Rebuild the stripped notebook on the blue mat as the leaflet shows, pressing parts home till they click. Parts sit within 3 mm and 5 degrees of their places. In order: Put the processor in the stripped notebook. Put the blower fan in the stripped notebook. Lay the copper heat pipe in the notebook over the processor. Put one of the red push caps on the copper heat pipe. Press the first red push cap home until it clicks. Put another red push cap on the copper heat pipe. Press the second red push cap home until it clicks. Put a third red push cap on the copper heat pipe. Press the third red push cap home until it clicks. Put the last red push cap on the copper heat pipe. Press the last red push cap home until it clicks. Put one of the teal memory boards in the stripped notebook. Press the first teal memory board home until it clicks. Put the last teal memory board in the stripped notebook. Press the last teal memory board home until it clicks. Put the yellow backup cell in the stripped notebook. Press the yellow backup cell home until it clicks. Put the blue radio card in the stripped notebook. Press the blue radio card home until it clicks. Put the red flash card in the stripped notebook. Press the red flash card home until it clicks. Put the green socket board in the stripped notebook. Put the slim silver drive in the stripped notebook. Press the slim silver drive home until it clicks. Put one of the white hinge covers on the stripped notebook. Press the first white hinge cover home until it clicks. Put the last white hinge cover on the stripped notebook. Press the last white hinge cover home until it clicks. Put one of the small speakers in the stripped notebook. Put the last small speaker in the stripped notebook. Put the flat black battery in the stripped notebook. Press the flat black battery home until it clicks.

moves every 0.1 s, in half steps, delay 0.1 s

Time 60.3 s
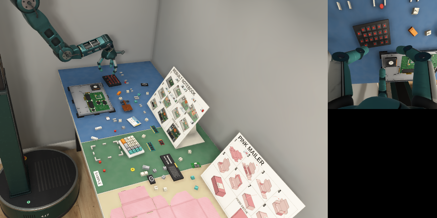C537 R447755674500600500485500401075t500454653i540523653m460523652e392701613

R513488515501490501500
R504496504
hold
hold
B500500497
B500500487
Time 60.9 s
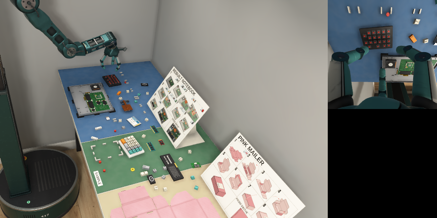C537 R449752677500600500492500400075t500454653i540523653m460523652e397697617

B500500472
R501500499 B500500456
R503500497 B500500444
R504500496500502500500 B500500435
B500500428
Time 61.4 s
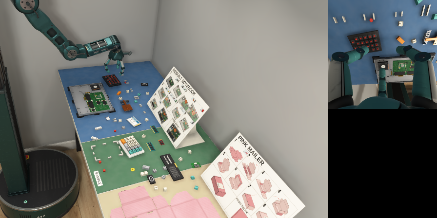C537 R460753664500600500480500402075t500454653i540523653m460523652e401697610

B500500425
B500500425
B500500428
B499500434
B499500442
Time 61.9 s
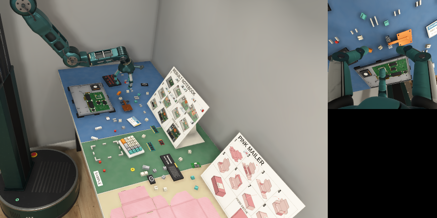C537 R479752629500600500454500411075t500454653i540523653m460523652e407697593

B500500454
R497498501 B500500468
R499500504 B500500483
hold
R499500504
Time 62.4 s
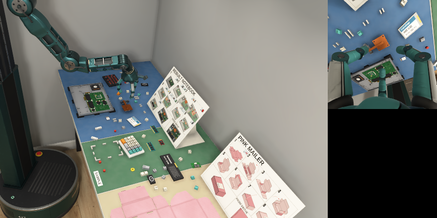C537 R484752608500600500441500419075t500454653i540523653m460523652e409697583

hold
R500500500500498500500
hold
hold
hold
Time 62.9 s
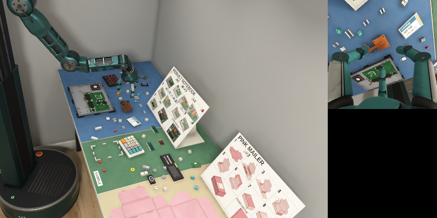C537 R484752608500600500442500419075t500454653i540523653m460523652e409697584

R500504500
R500516500e500516500
R500534500e500534500
R500548500e500544500
R500554500e500544500
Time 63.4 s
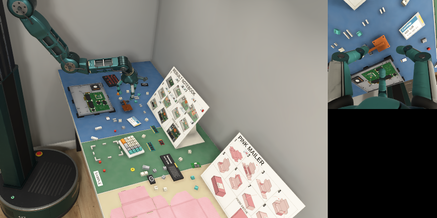C537 R484756608500600500442500419075t500454653i540523653m460523652e409700584

R500548500e500542500
R500542500e500542500
R500538500e500542500
R500530500e500542500
R500516500e500530500
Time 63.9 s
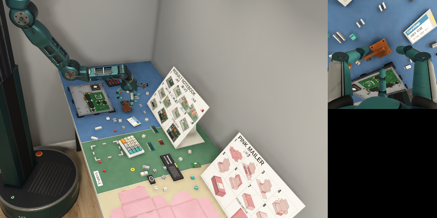C537 R484769608500600500442500418075t500454653i540523653m460523652e409712584

hold
hold
hold
hold
R499504504
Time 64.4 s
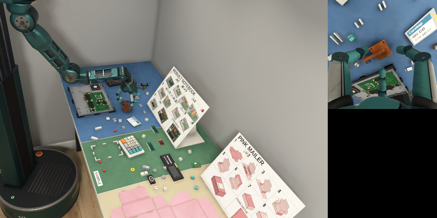C537 R484771608500600500442500419075t500454653i540523653m460523652e409716584

R498510506
R499512504
R499510502
R500508500
R500508500
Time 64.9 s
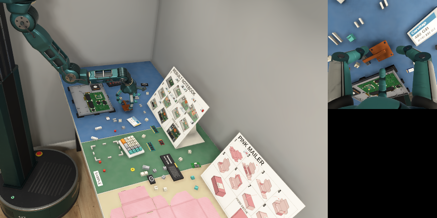C537 R484773609500600500442500419075t500454653i540523653m460523652e409716584

R500506500
R500504500
hold
hold
hold
R501514498
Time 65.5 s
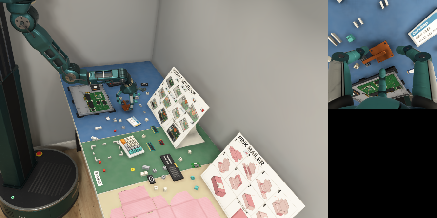C537 R484774609500600500442500418075t500454653i540523653m460523652e409716584

R501526498
R501528498
R501520498
R500514500
R500508500
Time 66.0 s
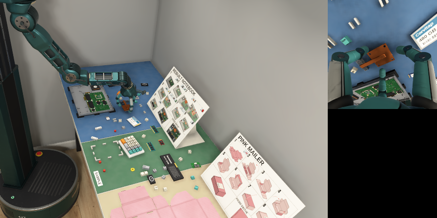C537 R484779609500600500442500419075t500454653i540523653m460523652e409715584

hold
hold
Rt500503500i497499500m502499500
Rt500509500i493496500m507496500
Rt500512500i489494500m510494500
Rt500513500i489494500m510494500
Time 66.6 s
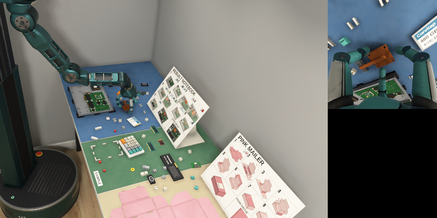C537 R484780609500600500442500419066t500460653i536521653m464521652e409715584

Rt500500499i489494500m499500500
Rt500503499i498499499m504498499
Rt500506498i497498498m509495498
Rm509495498
Rt500507499i496498499m509495498
Rt500507499i497498499
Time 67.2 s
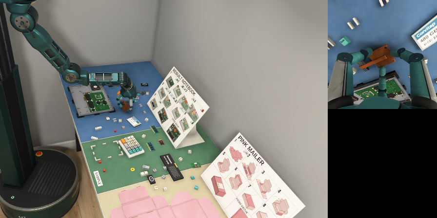C537 R484780609500600500442500419052t500465652i526515651m468519652e409715584

Rt500506499i496498499m508495498
Rt500506498i496498498m509495497
Rt500507498i495497498m511494497
R500504500
R500496500
R500488500
R502480501
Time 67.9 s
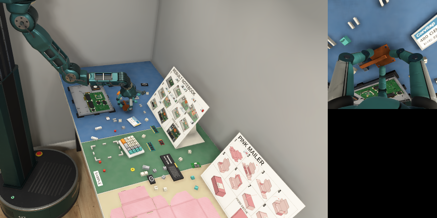C537 R484779609500600500442500418048t500468652i524514651m469518652e409715584

R498472499
R486458504
R469450511
R442462526500498500500
R417478537
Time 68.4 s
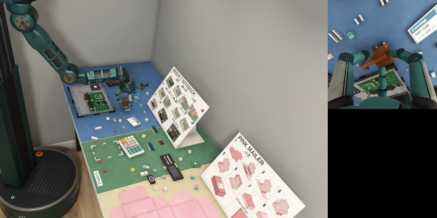C537 R481771610500600500442500419048t500468652i524514651m469518652e406717584

R404492541
R404498541
R402500541499498502500
R404500540
R409500539
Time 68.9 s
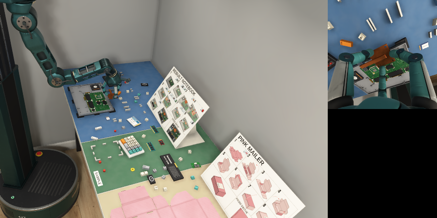C537 R457768620500600500443500418048t500468652i524514651m469518652e386726585

R415502537
R434504530502498501500
R454506519
R476510509
R493514502
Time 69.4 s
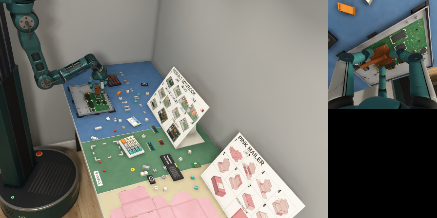C537 R438768629501600500444500417048t500468652i524514651m469518652e372729582

R500514500
R502510501
R500506500
hold
hold
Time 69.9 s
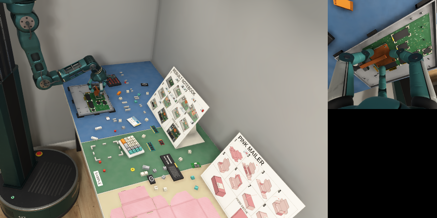C537 R437771629500600500444500417048t500468652i524514651m469518652e371729582

hold
R503506499
R503512499500502500500
R500514500
R498512499
R500510500
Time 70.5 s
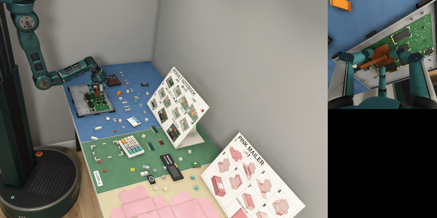C537 R437774629500600500443500418048t500468652i524514651m469518652e371729582

R500506500
R500504500
R498504499
R496504501
R496504501
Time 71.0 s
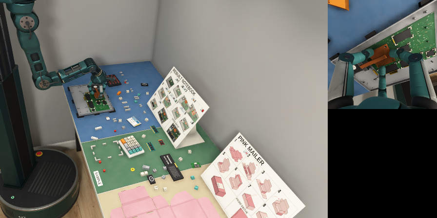C537 R437776629500600500443500418048t500468652i524514651m469518652e371729581

R500506500
R501510498
R500510500
R500508500
hold
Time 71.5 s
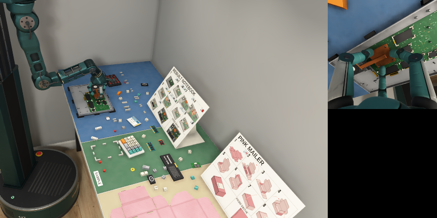C537 R437777629500600500443500418047t500468652i524514651m469518652e370729581

hold
hold
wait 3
Rt500502499i501501500m505497499
Rt500495500i508504502m499501500
Rt500493500i510506502m497502500
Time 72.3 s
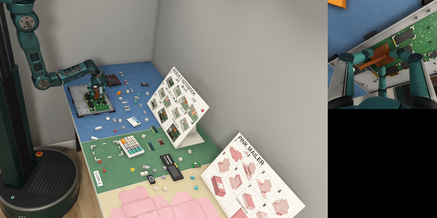C537 R437778629500600500443500418048t500467652i524514651m469518652e370729581

Rt500493500m496502500
Rt500495500
R500500500t500499500
hold
hold
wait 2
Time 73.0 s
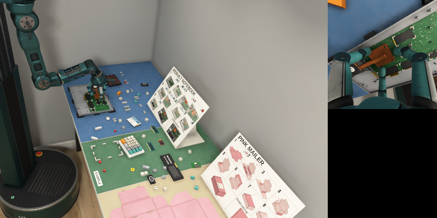C537 R437778629500600500443500418062t500460652i534520653m466520652e370729581

R500496500
R500488500
R500478500
R500474500
R500474500
R500480500
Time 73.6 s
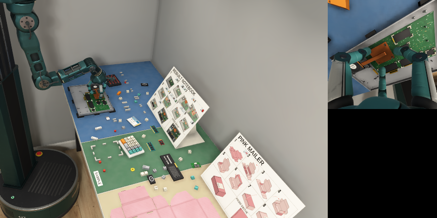C537 R437774629500600500443500418062t500460652i534520653m466520652e370729581

R500486500
R500492500
hold
R500498500
R500498500
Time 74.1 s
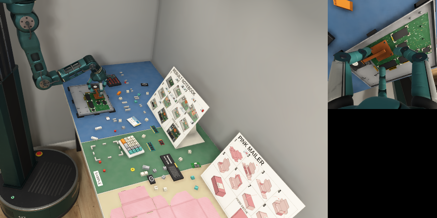C537 R436771629500600500443500418062t500460652i534520653m466520652e371729582

hold
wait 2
Rt500498501i502501501m498501501
Rt500487504i511507503m489506503
Rt500474504i525515503m475514503
Rt500462500i533519500m467519500
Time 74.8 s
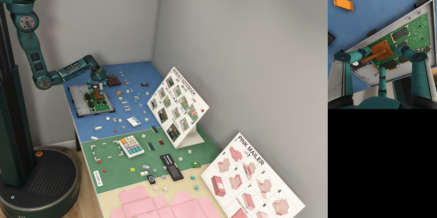C537 R437771629500600500443500418070t500456654i537521654m463522654e371729582

Rt500472497i528516497m472516497
Rt500480496
hold
hold
Rt500501500
